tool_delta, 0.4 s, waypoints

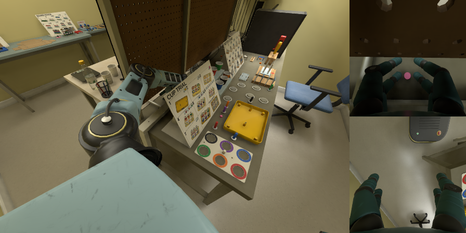R 403 423 -86, 0 100 0, -57 0 82, 112, tips 19 -66 131, 19 66 131, -19 66 131, -19 -66 131. L -77 539 692, -56 73 39, 57 0 82, 22, tips 19 19 131, 19 -19 131, -19 -21 132, -19 20 132. Base. Head 55 48. Camera 566, 0 74 67, 100 0 0

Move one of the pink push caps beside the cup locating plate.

R500500500 L499500500500500500494t500495500i500505500m500508499r500495499 B500500500 E499500
